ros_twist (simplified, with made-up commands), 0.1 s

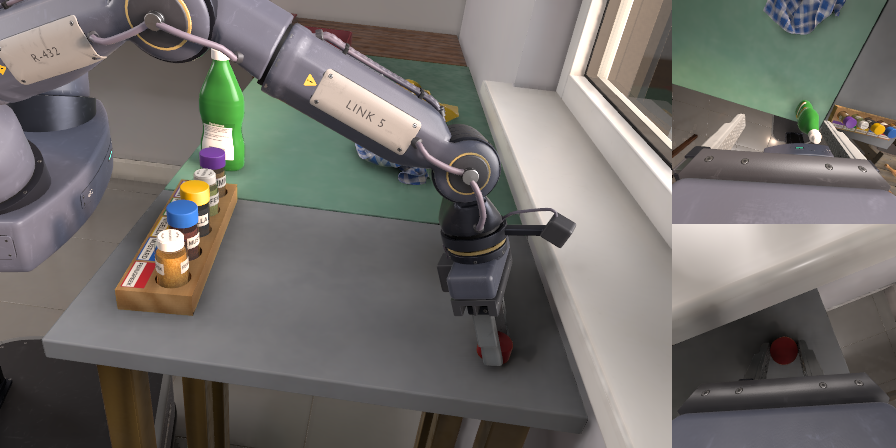R 701 -421 818, 32 -19 -93, -50 -86 0, 40. L 451 157 1111, 0 0 -100, 0 -100 0, 110. Base. Camera 415 -882 1259, 15 84 -52, 99 -13 8

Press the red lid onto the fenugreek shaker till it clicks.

right_twist: {linear: {x: 0.000, y: 0.000, z: 0.000}, angular: {x: 0.00, y: 0.00, z: 0.00}}
right_gripper: {position: 0.026}
left_twist: {linear: {x: 0.000, y: 0.000, z: 0.000}, angular: {x: 0.00, y: 0.00, z: 0.00}}
left_gripper: {position: 0.110}
cmd_vel: {linear: {x: 0.000, y: 0.000}, angular: {z: 0.00}}
